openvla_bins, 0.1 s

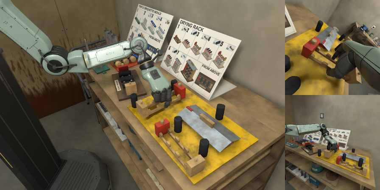R 87 28 924, 10 79 61, 51 49 -71, 25, tips 19 26 148, 20 87 150, 8 53 77, -14 50 69. Base. Camera 656, -9 -79 -61

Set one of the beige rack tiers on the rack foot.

122 111 122 127 118 121 23 128 128 128 128 129 129 128 128 128 128 128 128 128 128 128
